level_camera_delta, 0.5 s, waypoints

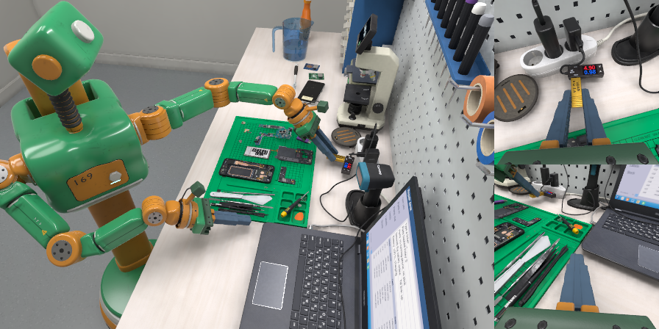R -25 722 528, 88 44 19, 21 0 -98, 0. L 232 719 759, 64 72 -26, -38 0 -92, 17. Camera 1514, -2 70 71, 100 3 0

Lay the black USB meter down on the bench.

R500500500 L481505509500542500483
